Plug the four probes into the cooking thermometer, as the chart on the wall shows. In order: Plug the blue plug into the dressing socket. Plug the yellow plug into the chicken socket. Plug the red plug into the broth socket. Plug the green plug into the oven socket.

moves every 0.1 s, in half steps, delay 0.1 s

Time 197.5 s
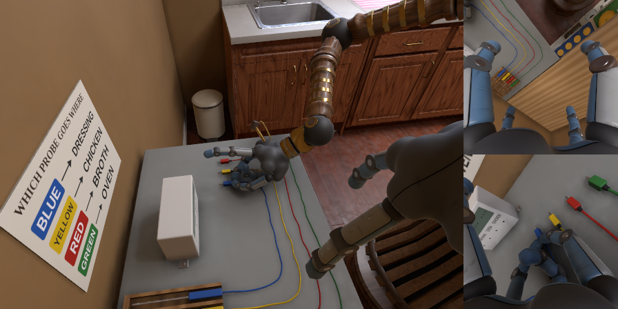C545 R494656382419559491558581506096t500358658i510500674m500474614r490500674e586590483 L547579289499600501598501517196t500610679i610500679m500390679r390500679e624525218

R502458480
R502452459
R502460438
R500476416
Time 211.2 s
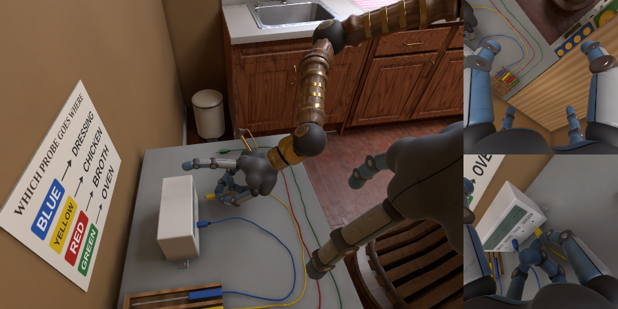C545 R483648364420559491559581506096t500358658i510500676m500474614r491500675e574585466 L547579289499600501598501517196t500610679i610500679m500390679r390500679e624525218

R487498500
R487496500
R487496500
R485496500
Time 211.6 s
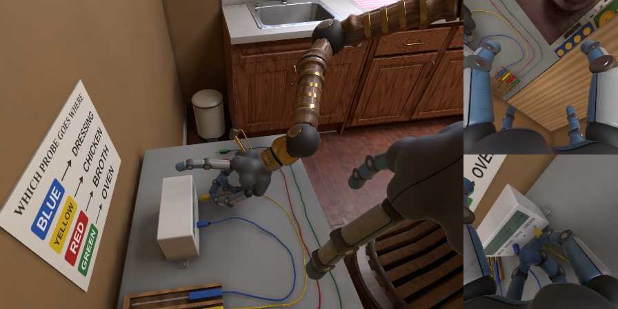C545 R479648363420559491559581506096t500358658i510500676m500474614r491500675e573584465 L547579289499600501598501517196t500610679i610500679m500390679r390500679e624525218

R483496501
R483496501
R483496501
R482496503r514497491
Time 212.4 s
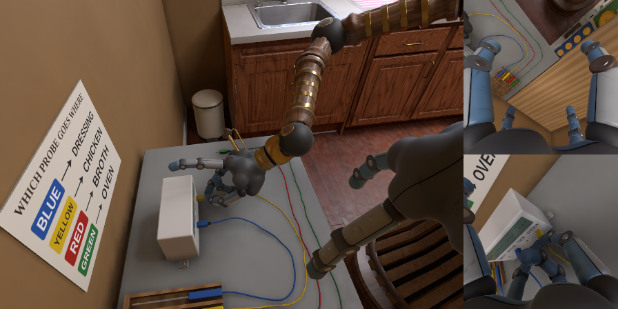C545 R475647363420560491559580507096t500358658i509504675m500474614r491503675e572583464 L547579289499600501598501517196t500610679i610500679m500390679r390500679e624525218

R487496502
R487498500
R487500500
R487502502
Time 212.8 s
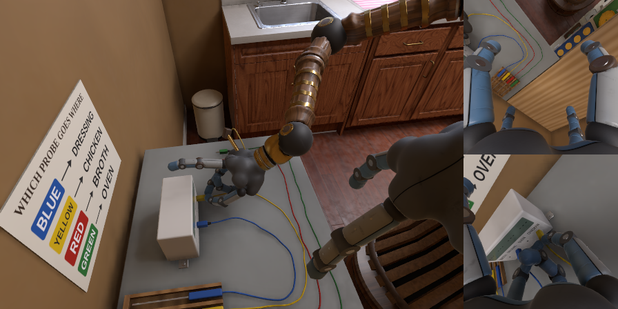C545 R475647363420560491559580507096t500358658i510505675m500474614r491505675e572583463 L547579289499600501598501517196t500610679i610500679m500390679r390500679e623525218

R488504505
R493504504
R495502503
R499502502
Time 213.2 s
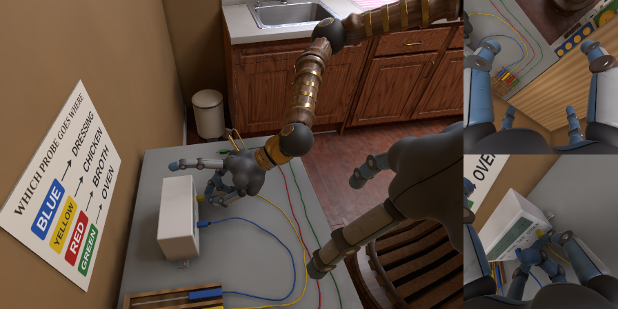C545 R476647363420560491559580507096t500358658i510503675m500474614r491503675e572583463 L547579289499600501598501517196t500610679i610500679m500390679r390500679e623525218

R504502501
hold
hold
hold
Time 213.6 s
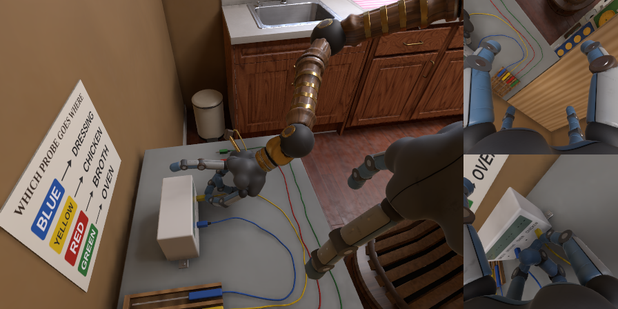C545 R476648363420559491559581506096t500358658i510501675m500474614r491500675e572583464 L547579289499600501598501517196t500610679i610500679m500390679r390500679e623525218

Ri507500501r493500501
hold
Rr493500501
Ri509500502r491500502
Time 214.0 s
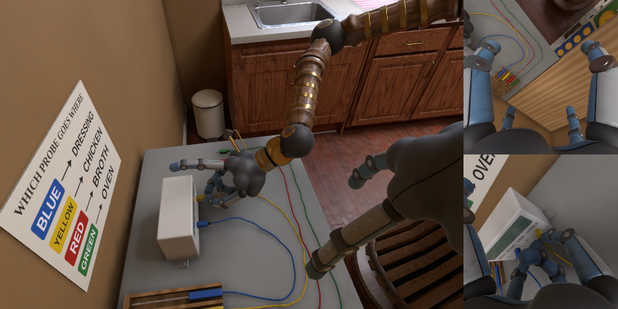C545 R476648363420559491559581506096t500358658i514501676m500474614r487500675e572583464 L547579289499600501598501518196t500610679i610500679m500390679r390500679e624525218

Ri504499502r496500502
Ri501499502r498500503
Rr501500502
Ri498500501
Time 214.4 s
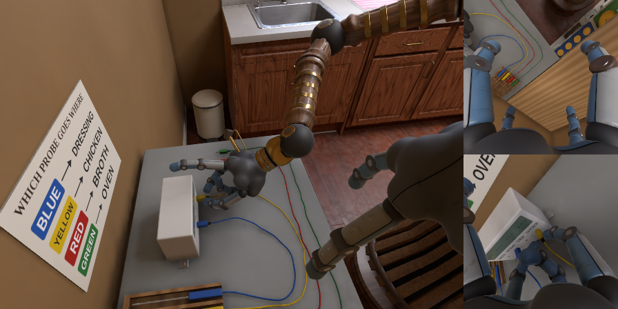C545 R476648363420559491559581506096t500358658i519500678m500474614r481500678e572583464 L547579289499600501598501517196t500610679i610500679m500390679r390500679e624525218

hold
hold
hold
R524492503
R545486510
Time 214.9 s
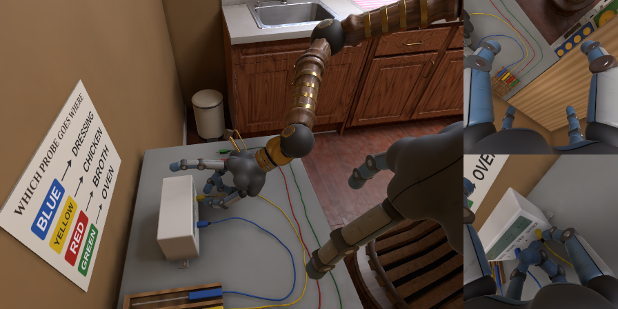C545 R476648363420559491559581506096t500358658i518500679m500474614r482500679e572583464 L547579289499600501598501517196t500610679i610500679m500390679r390500679e624525218

R558484522
R561484533
R556490550
R549496567
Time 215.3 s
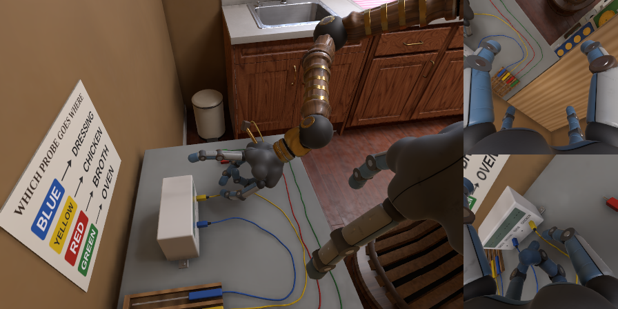C545 R489644369420559491558581506096t500358658i518500679m500474614r482500679e576584472 L547579289499600501598501517196t500610679i610500679m500390679r390500679e624525218

R542500582
R540504589
R535506592
R530508588
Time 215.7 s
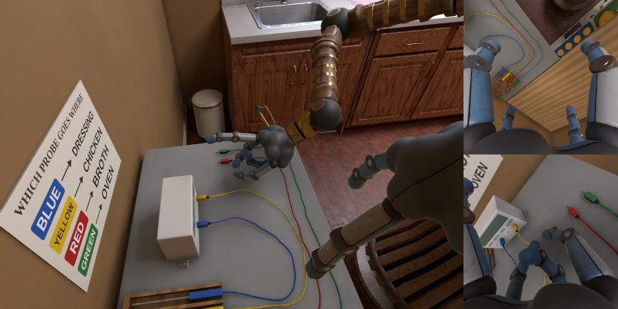C545 R498645386420559491558581506096t500358658i518500679m500474614r482500679e586583488 L547579289499600501598501517196t500610679i610500679m500390679r390500679e624525218

R522514580
R513520569
R503518553
R499514537
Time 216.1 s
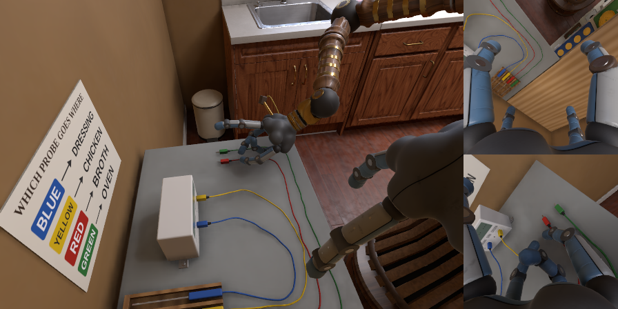C545 R501649403420559491558581506096t500358658i518500679m500474614r483500679e597581501 L547579289499600501598501517196t500610679i610500679m500390679r390500679e624525218

R500508521
R502504509
hold
R502498501
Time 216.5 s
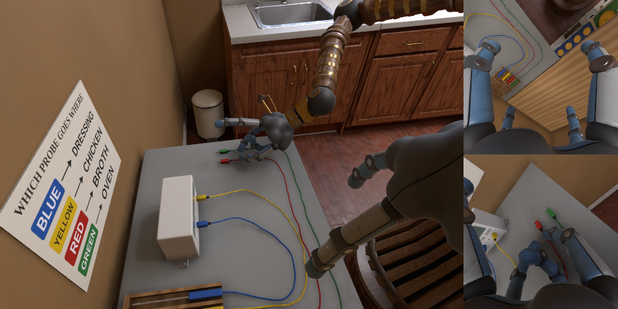C545 R501651407420559491559581506096t500358658i518500679m500474614r483500679e601581504 L547579289499600501598501517196t500610679i610500679m500390679r390500679e624525218

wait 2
R488502498
R474508496e486510483
R468514495
R470516495
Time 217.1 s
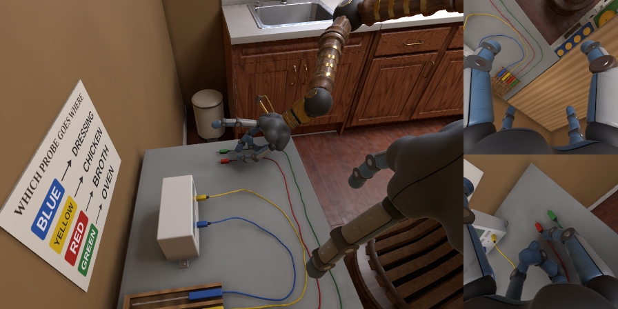C545 R498651407420559491559581506096t500358658i518500679m500474614r483500679e599582503 L547579289499600501598501517196t500610679i610500679m500390679r390500679e624525218

R478516497
R486514498
R492510498
R496504499
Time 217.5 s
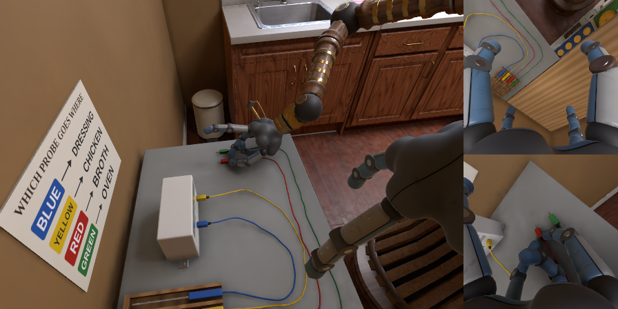C545 R492656406420559491559581506096t500358658i518500679m500474614r483500679e597583500 L547579289499600501598501517196t500610679i610500679m500390679r390500679e624525218

hold
hold
hold
Ri485500492r515500492
hold
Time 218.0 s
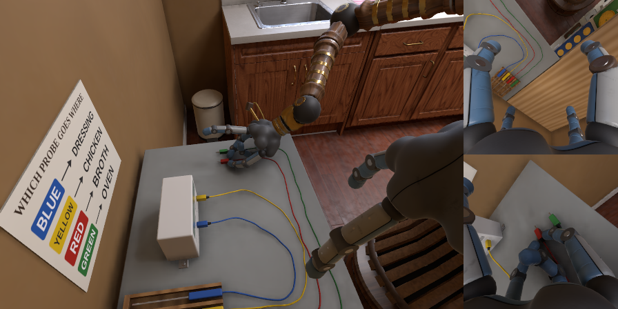C545 R491656406420559491559581506096t500358658i517500679m500474614r483500678e597584500 L547579289499600501598501517196t500610679i610500679m500390679r390500679e624525218

Ri486500491r514500491
Ri486500491r514500491
hold
hold
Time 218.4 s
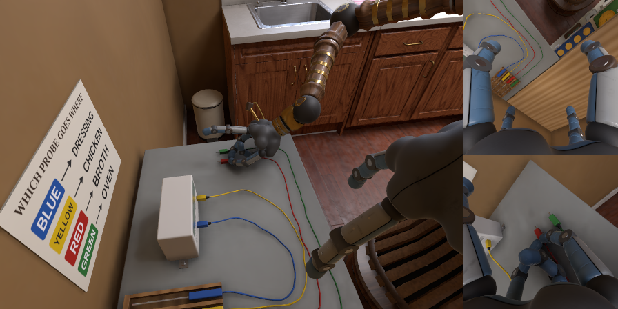C545 R491656406420559491559581506096t500358658i510500675m500474614r491500674e597584500 L547579289499600501598501517196t500610679i610500679m500390679r390500679e624525218

hold
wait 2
R503478490
R504456478
R507444464
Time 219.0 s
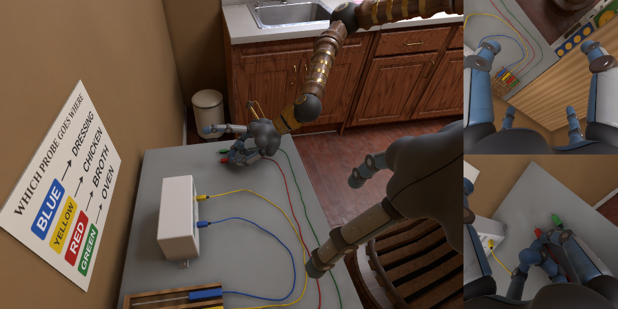C545 R491653405420559491559581506096t500358658i510500675m500474614r491500675e596583500 L547579289499600501598501517196t500610679i610500679m500390679r390500679e624525218

R507446450
R508460431
R513478416
R512488405
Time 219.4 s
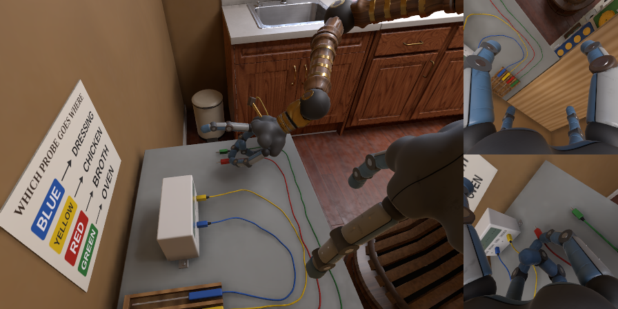C545 R493644392420559491559581506096t500358658i510500675m500474614r491500674e589579495 L547579289499600501598501517196t500610679i610500679m500390679r390500679e624525218

R513496402
R514498400
R514498400
R514496398
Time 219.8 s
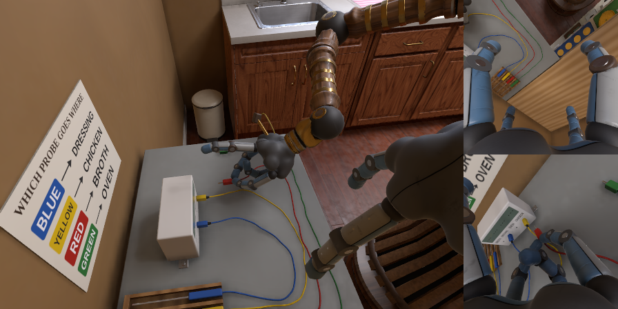C545 R495643370420559491559581506096t500358658i510500675m500474614r491500674e579583479 L547579289499600501598501517196t500610679i610500679m500390679r390500679e624525218

R514496398
R514498400
R513500403
R506502412
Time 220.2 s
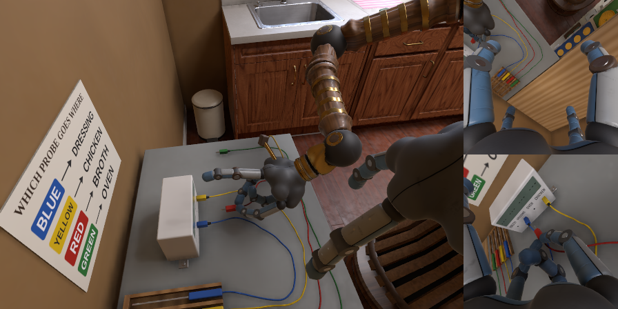C545 R498643348420559491559580506096t500358658i510500675m500474614r491500674e571586459 L547579289499600501598501517196t500610679i610500679m500390679r390500679e624525218

R493506425499498502500
R475514451
R461518476
R458516494
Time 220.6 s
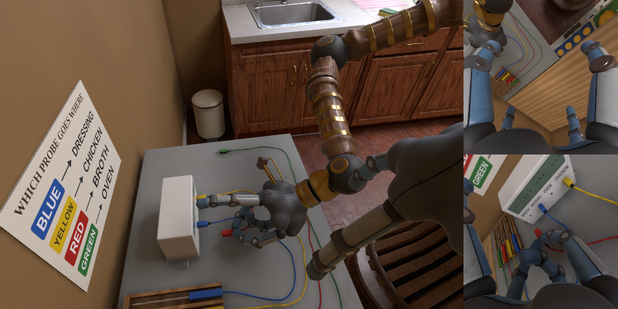C545 R494646333420559491559581507096t500358658i510500675m500474614r491500674e568587443 L547579289499600501598501517196t500610679i610500679m500390679r390500679e624525218

R465508500
R479502502
R491500503
hold
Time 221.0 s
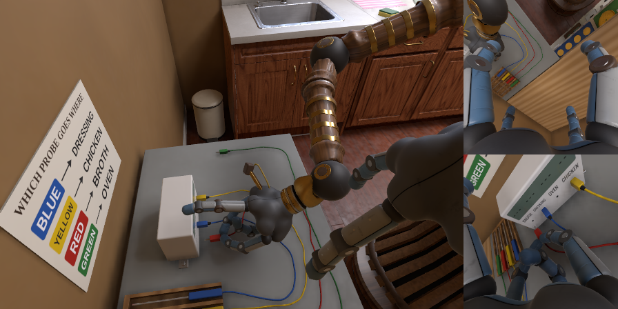C545 R487648332420559491558581507096t500358658i510500675m500474614r491500674e567587439 L547579289499600501598501517196t500610679i610500679m500390679r390500679e624525218

R501498502
hold
hold
hold
R501498502
